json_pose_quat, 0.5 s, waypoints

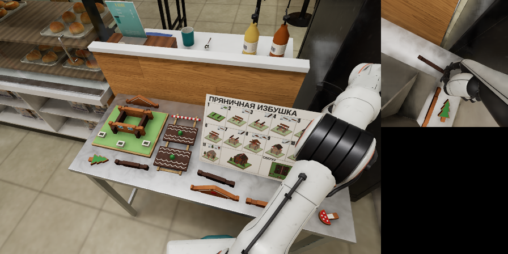R 510 -409 91, -53 31 -79, 71 -36 -61, 0, tips 46 111 134, 41 156 172, 7 57 91, -14 54 84, -31 53 78. Base. Camera 60 41 837, 60 6 -80, -2 -100 -9
{"arm": {"position": [0.510, -0.409, 0.091], "rotation": [0.282, -0.811, -0.488, 0.154], "gripper": 0.000, "thumb": [0.046, 0.111, 0.134], "index": [0.041, 0.156, 0.172], "middle": [0.007, 0.057, 0.091], "ring": [-0.014, 0.054, 0.084], "little": [-0.031, 0.053, 0.078]}, "base": [0.000, 0.000, 0.000]}

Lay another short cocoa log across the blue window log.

{"arm": {"position": [0.489, -0.469, 0.090], "rotation": [0.282, -0.811, -0.488, 0.156], "middle": [0.008, 0.057, 0.091], "little": [-0.031, 0.053, 0.077]}}
